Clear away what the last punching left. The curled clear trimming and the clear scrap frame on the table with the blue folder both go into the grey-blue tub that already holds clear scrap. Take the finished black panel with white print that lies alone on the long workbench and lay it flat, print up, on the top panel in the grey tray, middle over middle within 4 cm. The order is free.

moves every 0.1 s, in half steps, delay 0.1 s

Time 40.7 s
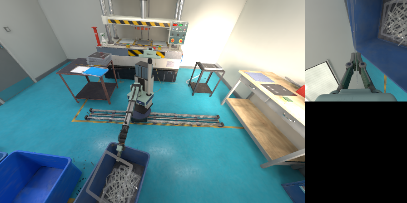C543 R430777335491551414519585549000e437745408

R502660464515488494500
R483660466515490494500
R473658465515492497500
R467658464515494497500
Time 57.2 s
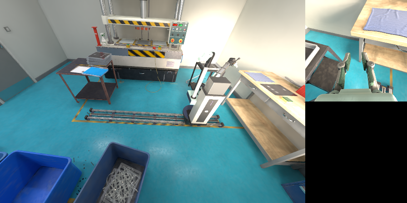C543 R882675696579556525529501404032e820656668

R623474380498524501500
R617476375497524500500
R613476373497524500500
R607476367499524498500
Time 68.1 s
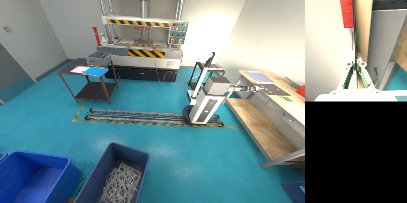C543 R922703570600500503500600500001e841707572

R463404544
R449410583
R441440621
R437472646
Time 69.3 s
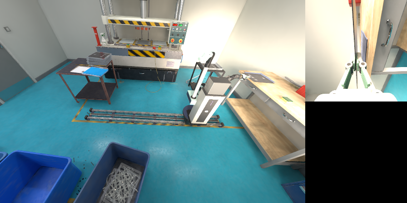C543 R897687629600501502499600500001e817694621

R438498660
R438498660
R440500661
R440500661
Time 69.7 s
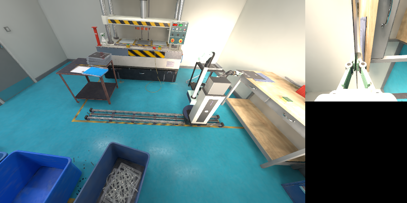C543 R886687656600502502498600500001e809694643

R440500661
R446502662500498500500
R455504665
R462504667500498503500
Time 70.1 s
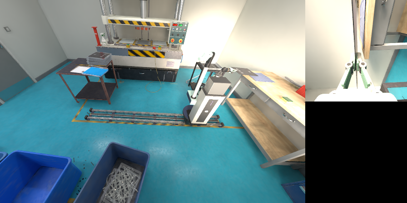C543 R876687684600502502498600500001e802693667

R463506669
R458506668
R455508667498498501500
R450510664
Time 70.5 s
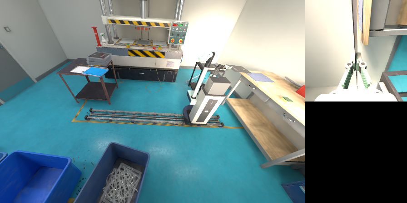C543 R870688712600504502496600500001e798693692

R446512662
R440514661500498500500
R438516660501498502500
R434518658
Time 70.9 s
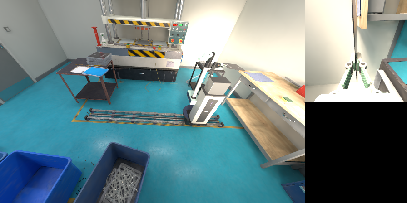C543 R861690740600506503494600499001e792693718

R431522655
R429526654
R425528652500498500500
R422530652
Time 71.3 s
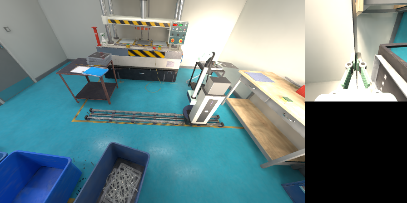C543 R850694767600507503493600499001e784695743

R419534649
R421538647500500500500
R424538648
R429540652501498502500
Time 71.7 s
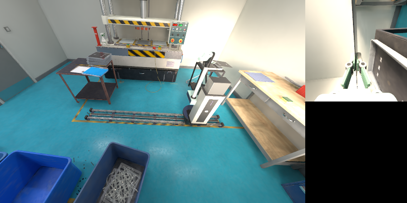C543 R836700793600508503492600499001e773699768

R433542654500498503500
R439540649
R443538644500498503500
R454532624
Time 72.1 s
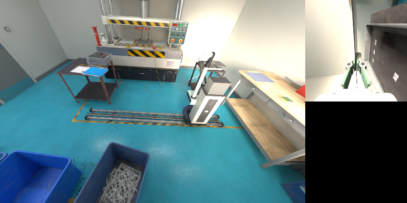C543 R825707819599510503490600499001e763704793

R464522594
R477514561500500500500
R486508535
hold
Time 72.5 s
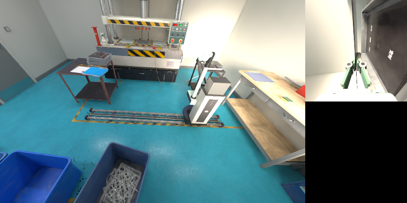C543 R818712838599512503488599499001e757707812

hold
hold
hold
R501518504500498503500
R502538506501498509500
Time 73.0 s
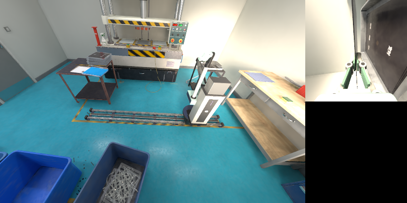C543 R818712839599512503488599499001e757708813

R503548508500498510500
R502546506500500507500
R500540503501500504500
R500534500
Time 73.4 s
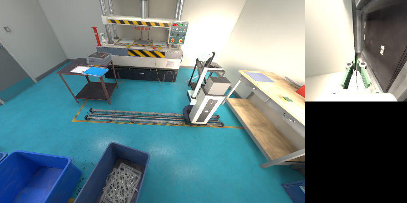C543 R818720840598518504482598499001e758712813

R500522500
hold
R500504500499500498500
hold
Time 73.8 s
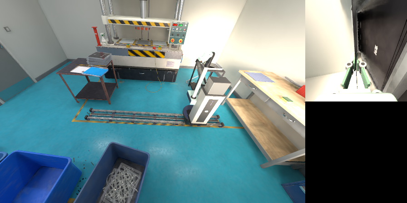C543 R818724840598519504481598500001e758714813

hold
hold
R500498500500500500530
hold
hold
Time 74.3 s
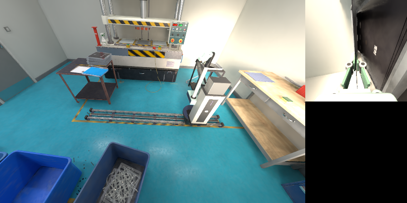C543 R818724840598520504480598499001e758714813

hold
hold
hold
R497502500499500506500
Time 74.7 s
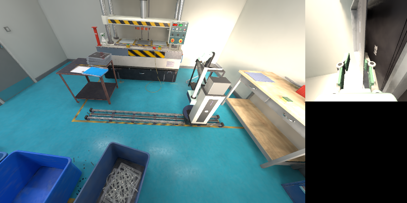C543 R818724840598519504481598499036e758714813

R497504500499500516500
R494508499498500528500
R494510499498500538500
R492512499499500543500
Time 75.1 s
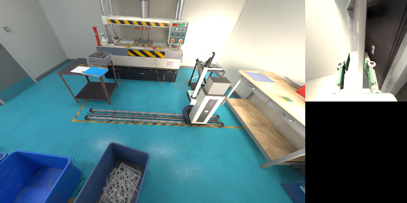C543 R818725840596529504471596499036e759711813

R492512499498500546500
R489512498498500546500
R487510499499500543500
R484508499498500538500
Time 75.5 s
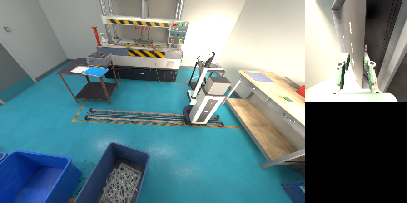C543 R816727840585553504447585498036e762701813

R486510500498500536500
R483502500499500533500
R479492498498500528500
R472480498498500521500
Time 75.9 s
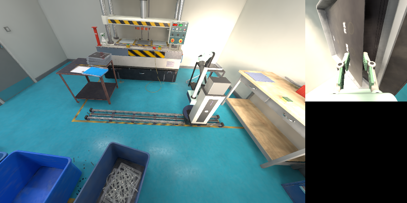C543 R813728840571570503430571497036e767692814

R470468499
R464452498500500500500
R459436497500500490500
R457428499501500484500
